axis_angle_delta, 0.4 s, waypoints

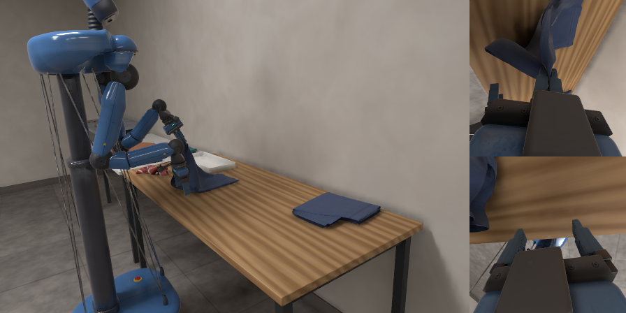R 288 -211 100, 14 21 -97, 2 -98 -21, 88. L 397 14 284, 46 -11 -88, 89 -1 46, 7. Base. Camera -246 -1666 628, 48 84 -24, 86 -51 -5

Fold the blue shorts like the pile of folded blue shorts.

right position: -0.1 0.2 0.0; rotation: -0.69 0.72 0.00 0.7
left position: -0.6 0.4 -0.7; rotation: 0.01 1.00 -0.07 0.9; gripper: 0.4
base: 0.0 0.0 0.0
